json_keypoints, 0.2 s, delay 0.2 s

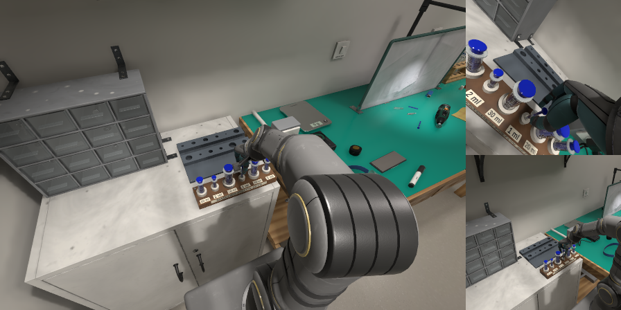R 417 -86 75, -3 1 -100, 100 -1 -3, 13, tips 13 21 105, 13 56 106, 5 37 61. Base. Head -24 46. Camera 13 126 603, 63 -28 -72, -41 -91 0
{"arm": {"points": [420.9, -87.6, 194.6, 400.7, -85.7, 75.2, 433.2, -86.1, 74.2], "thumb": [13.1, 21.3, 104.7], "index": [13.2, 56.4, 105.6], "middle": [5.4, 36.5, 61.5]}, "base": [0.0, 0.0, 0.000], "head": [-0.420, 0.803]}

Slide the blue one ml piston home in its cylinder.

{"arm": {"points": [417.2, -87.6, 223.9, 397.2, -85.7, 104.5, 429.5, -86.1, 103.4], "thumb": [13.1, 20.8, 104.7], "index": [13.1, 57.0, 105.7], "middle": [5.4, 36.5, 62.4]}}
